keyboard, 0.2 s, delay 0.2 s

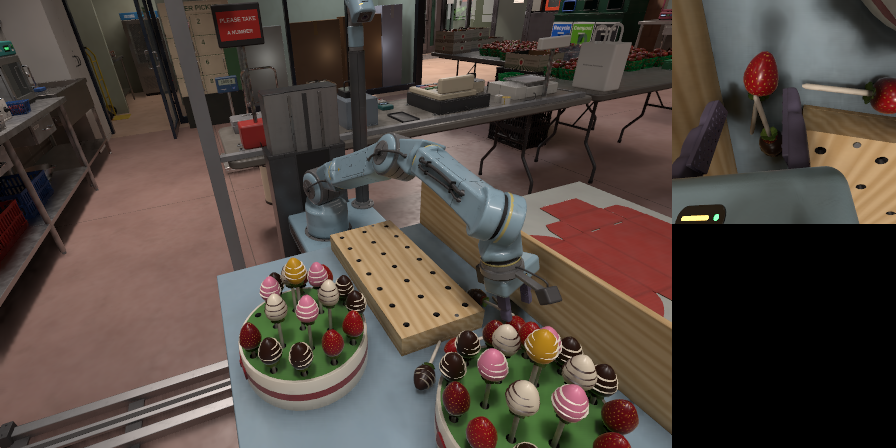R 275 492 500, 21 97 -13, -80 9 -59, 52. Base. Camera 556, -4 50 87, 100 7 0

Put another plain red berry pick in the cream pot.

> d2 f16 s2 e1
